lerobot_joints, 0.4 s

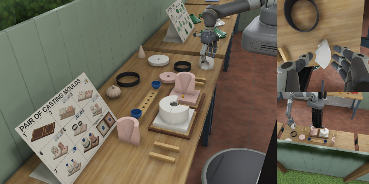R joints 91 98 70 107 -128 87 84, 456 -284 900, 0 4 -100, -1 -100 -4, 62, tips 0 -44 175, 30 41 178, 0 42 178, -30 42 178. Torso joints 980. Base. Camera -64 1173 1619, 51 -67 -54, -82 -57 -7
{"j1.pos": 91.2, "j2.pos": 98.3, "j3.pos": 70.0, "j4.pos": 107.0, "j5.pos": -127.6, "j6.pos": 86.5, "j7.pos": 83.9, "grip.pos": 41, "thumb_x.pos": 0.0, "thumb_y.pos": -43.5, "thumb_z.pos": 175.3, "index_x.pos": 30.3, "index_y.pos": 41.3, "index_z.pos": 177.8, "middle_x.pos": 0.0, "middle_y.pos": 41.8, "middle_z.pos": 177.7, "ring_x.pos": -30.3, "ring_y.pos": 41.7, "ring_z.pos": 177.9, "t1.pos": 980.1, "forward.pos": 0.0, "left.pos": 0.0, "turn_left.pos": 0.0}

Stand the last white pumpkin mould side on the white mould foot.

{"j1.pos": 91.3, "j2.pos": 98.3, "j3.pos": 70.0, "j4.pos": 107.1, "j5.pos": -127.6, "j6.pos": 86.5, "j7.pos": 84.0, "grip.pos": 26, "thumb_x.pos": 0.0, "thumb_y.pos": -32.3, "thumb_z.pos": 175.3, "index_x.pos": 30.3, "index_y.pos": 30.7, "index_z.pos": 177.8, "middle_x.pos": 0.0, "middle_y.pos": 30.7, "middle_z.pos": 177.8, "ring_x.pos": -30.3, "ring_y.pos": 30.6, "ring_z.pos": 177.9, "t1.pos": 980.1, "forward.pos": 0.0, "left.pos": 0.0, "turn_left.pos": 0.0}
